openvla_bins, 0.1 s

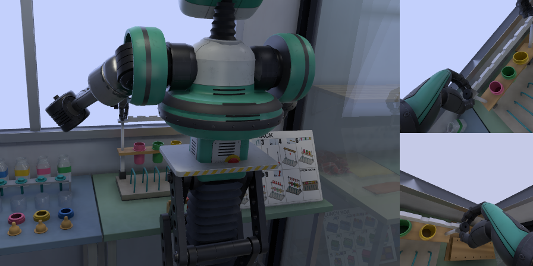R -30 -80 1656, -5 95 31, -1 -31 95, 23, tips 14 28 124, 25 66 125, 7 67 125, -10 42 56, -22 42 51. L -312 -65 1558, -5 95 31, 0 31 -95, 24, tips 17 -28 125, 23 -67 126, 6 -66 126, -10 -43 57, -22 -42 52. Base. Camera 724, 6 -95 -31

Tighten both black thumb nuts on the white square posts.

128 128 128 130 99 119 71 128 127 128 128 129 128 127 129 128 128 128 128 128 128 128 128 128 128 131 99 119 73 128 129 128 128 128 128 128 128 128 128 128 128 128 128 128 128 128 128
